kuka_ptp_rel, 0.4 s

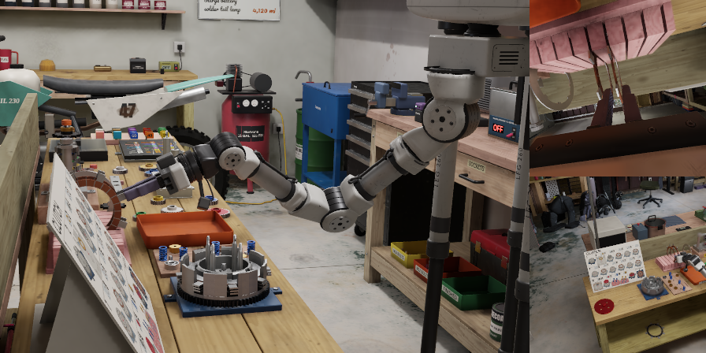R joints 59 43 -56 104 14 -61 25, 914 -189 131, 91 -19 -38, 20 98 0, 16. Torso joints 673. Base. Camera 1329 1306 511, -43 -88 -22, -90 43 2

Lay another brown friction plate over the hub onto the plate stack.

PTP_REL {A1 -0.31, A2 0.19, A3 0.12, A4 -0.74, A5 0.02, A6 0.46, A7 -0.01}
GRIP(0.2)
